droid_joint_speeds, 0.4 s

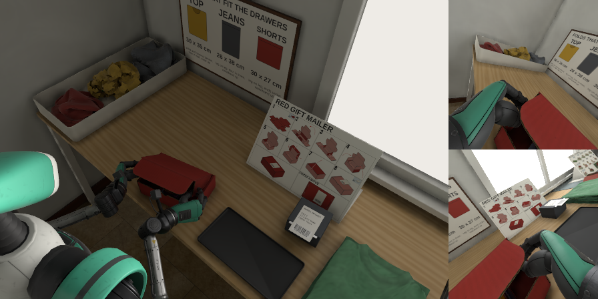R joints 2 20 -39 119 -47 -68 136, 493 -101 888, 81 37 -46, 43 -90 4, 3, tips 16 38 124, 26 59 127, 7 54 124, -10 43 56, -22 42 51. L joints 2 20 -38 119 -49 -70 137, 492 116 892, 84 -31 -45, -37 -93 -4, 0, tips 19 -40 124, 25 -55 127, 5 -52 124, -10 -43 56, -22 -42 51. Torso joints 272. Base. Camera -21 -493 1854, 57 31 -76, 49 -87 1

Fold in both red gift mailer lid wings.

[0.00, 0.00, 0.00, 0.00, 0.00, 0.00, 0.00, 0.84, -0.001, -0.015, 0.001, -0.002, 0.020, 0.000, 0.000, 0.018, 0.003, 0.001, -0.006, 0.007, 0.000, 0.000, 0.000, -0.01, 0.00, 0.00, 0.01, 0.00, 0.01, 0.02, 1.00, -0.004, 0.000, 0.000, 0.000, 0.000, 0.000, 0.000, 0.000, 0.000, 0.000, 0.000, 0.000, 0.000, 0.000, 0.000, 0.000, 0.000, 0.000, 0.000]
